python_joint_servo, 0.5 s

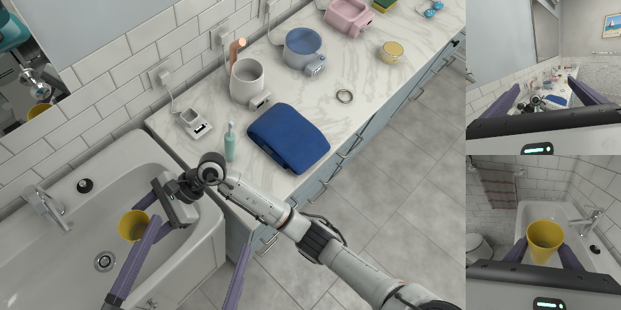R joints 44 11 -21 77 -109 79 -51, 592 6 981, 20 83 -53, 97 -23 0, 68. L joints 62 25 -34 136 -124 63 34, 401 -65 1303, 46 -89 -7, -89 -46 7, 128. Torso joints 392. Camera 289 -16 1791, 32 -33 -89, -69 -72 2
right.servo_j([0.760, 0.186, -0.364, 1.348, -1.906, 1.377, -0.883])
right.gripper.move(0.068)
left.servo_j([1.087, 0.438, -0.596, 2.367, -2.167, 1.091, 0.588])
left.gripper.move(0.128)
torso.move(0.392)

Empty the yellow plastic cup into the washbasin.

right.servo_j([0.836, 0.103, -0.420, 1.217, -1.930, 1.328, -0.910])
right.gripper.move(0.062)
left.servo_j([1.087, 0.438, -0.596, 2.367, -2.166, 1.091, 0.587])
